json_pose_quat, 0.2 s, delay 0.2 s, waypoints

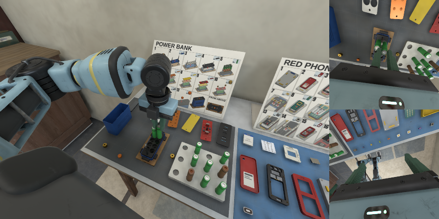R 371 -313 228, 0 0 -100, 0 -100 0, 110. L 464 202 99, 0 1 -100, 7 -100 -1, 17. Base. Head 28 43. Camera 203 39 465, 64 34 -68, 47 -88 0
{"right": {"position": [0.371, -0.313, 0.228], "rotation": [0.001, -1.000, 0.001, 0.001], "gripper": 0.110}, "left": {"position": [0.464, 0.202, 0.099], "rotation": [0.004, -0.999, -0.035, 0.001], "gripper": 0.017}, "base": [0.000, 0.000, 0.000], "head": [0.490, 0.752]}

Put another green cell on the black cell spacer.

{"right": {"position": [0.371, -0.312, 0.228]}, "left": {"position": [0.465, 0.202, 0.090], "rotation": [0.008, -1.000, -0.030, 0.003], "gripper": 0.009}}
